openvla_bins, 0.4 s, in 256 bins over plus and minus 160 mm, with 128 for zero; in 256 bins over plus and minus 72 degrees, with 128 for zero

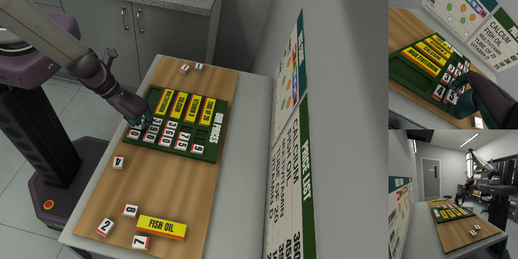R -176 -25 796, -7 61 79, 97 22 -8, 31, tips 15 24 124, 23 70 126, 6 70 125, -10 42 56, -22 42 51. Base. Camera 682, 7 -61 -79

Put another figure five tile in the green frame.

128 132 133 128 128 128 43 127 128 128 128 128 128 128 128 128 128 128 128 128 128 128 128 128 128
